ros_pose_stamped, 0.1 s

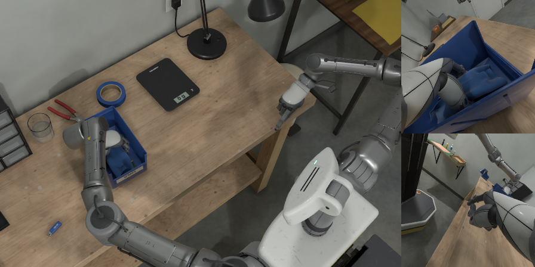R 425 -422 71, 0 18 -98, 3 98 18, 0, tips 27 86 102, 31 118 132, 5 43 71, -10 41 64. L 739 141 25, 0 5 -100, 14 99 5, 57, tips 12 -13 134, 25 -90 136, 6 -83 136, -12 -85 133. Base. Camera -20 543 1586, 34 -38 -86, -68 -73 5
right_pose: {position: {x: 0.4246, y: -0.4224, z: 0.0707}, orientation: {x: 0.013, y: 0.996, z: 0.088, w: 0.001}}
right_gripper: {position: 0.0000}
right_thumb: {thumb_x: 0.0273, thumb_y: 0.0856, thumb_z: 0.1016}
right_index: {index_x: 0.0313, index_y: 0.1182, index_z: 0.1315}
right_middle: {middle_x: 0.0054, middle_y: 0.0432, middle_z: 0.0707}
right_ring: {ring_x: -0.0104, ring_y: 0.0411, ring_z: 0.0638}
left_pose: {position: {x: 0.7392, y: 0.1406, z: 0.0249}, orientation: {x: 0.070, y: 0.997, z: 0.027, w: 0.000}}
left_gripper: {position: 0.0574}
left_thumb: {thumb_x: 0.0124, thumb_y: -0.0127, thumb_z: 0.1340}
left_index: {index_x: 0.0253, index_y: -0.0899, index_z: 0.1363}
left_middle: {middle_x: 0.0064, middle_y: -0.0826, middle_z: 0.1356}
left_ring: {ring_x: -0.0117, ring_y: -0.0853, ring_z: 0.1328}
base: {forward: 0.0000, left: 0.0000, turn_left: 0.000}

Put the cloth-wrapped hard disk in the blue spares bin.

right_pose: {position: {x: 0.4243, y: -0.4224, z: 0.0707}, orientation: {x: 0.013, y: 0.996, z: 0.088, w: 0.001}}
right_thumb: {thumb_x: 0.0273, thumb_y: 0.0851, thumb_z: 0.1020}
right_middle: {middle_x: 0.0056, middle_y: 0.0430, middle_z: 0.0693}
right_ring: {ring_x: -0.0105, ring_y: 0.0413, ring_z: 0.0636}
left_pose: {position: {x: 0.7389, y: 0.1403, z: 0.0253}, orientation: {x: 0.070, y: 0.997, z: 0.027, w: 0.000}}
left_gripper: {position: 0.0426}
left_thumb: {thumb_x: 0.0128, thumb_y: -0.0176, thumb_z: 0.1340}
left_index: {index_x: 0.0246, index_y: -0.0854, index_z: 0.1364}
left_ring: {ring_x: -0.0116, ring_y: -0.0846, ring_z: 0.1327}
base: {forward: 0.0001, left: 0.0001, turn_left: 0.000}
